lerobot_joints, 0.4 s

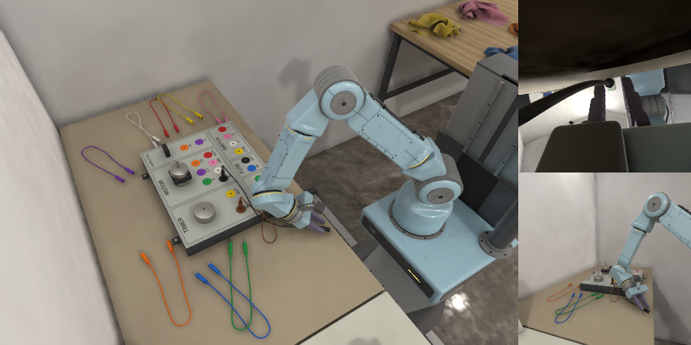R joints 35 42 14 116 -18 86 -9, 365 -87 16, -60 51 -62, -65 -76 0, 23. Torso joints 428. Base. Camera 795 353 918, -32 -59 -74, -87 49 -2
{"j1.pos": 34.8, "j2.pos": 42.4, "j3.pos": 14.5, "j4.pos": 115.7, "j5.pos": -17.8, "j6.pos": 85.8, "j7.pos": -9.1, "grip.pos": 32, "t1.pos": 428.1, "forward.pos": 0.0, "left.pos": 0.0, "turn_left.pos": 0.0}

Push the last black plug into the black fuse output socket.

{"j1.pos": 34.8, "j2.pos": 42.4, "j3.pos": 14.5, "j4.pos": 115.7, "j5.pos": -17.8, "j6.pos": 85.9, "j7.pos": -9.1, "grip.pos": 0, "t1.pos": 428.1, "forward.pos": 0.0, "left.pos": 0.1, "turn_left.pos": 0.0}
